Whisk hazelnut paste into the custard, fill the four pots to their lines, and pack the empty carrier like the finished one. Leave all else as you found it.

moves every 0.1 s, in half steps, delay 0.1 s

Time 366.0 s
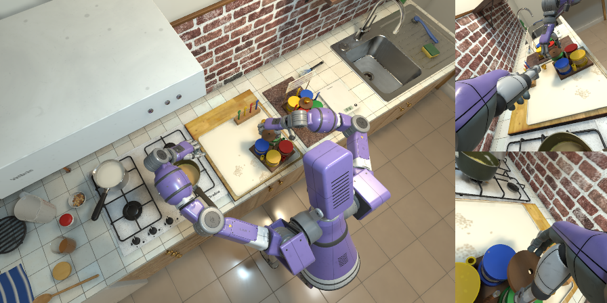C567 R563814404499600501407499536069t515504625i524586625m506588625r490543556e657784398 L467778359508600505435509424000t565405580i523420605m505416611r487421606e490750287

R538522461
R517528483
R506518494
hold
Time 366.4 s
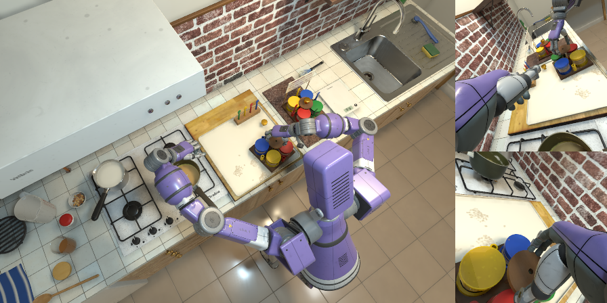C567 R570817397499600501407499536069t515504625i524586625m506588625r490543556e666785396 L467778359508600505435509424000t565405580i523420605m505416611r487421606e490750287

hold
hold
R497500497
R494502494
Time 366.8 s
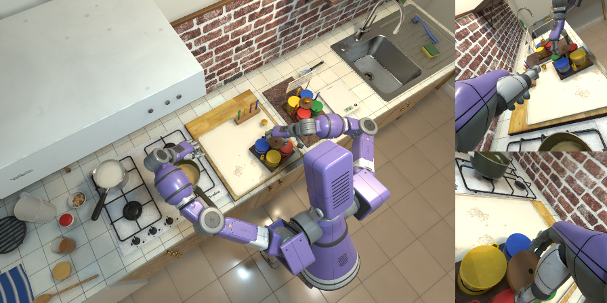C567 R570817397500600500407500536069t515504625i524586625m506588625r490543556e666786396 L467778359508600505435509424000t565405580i523420605m505416611r487421606e490750287

R493504493503500500500
R493504493e497496503
R493506493
R496508496501500501500
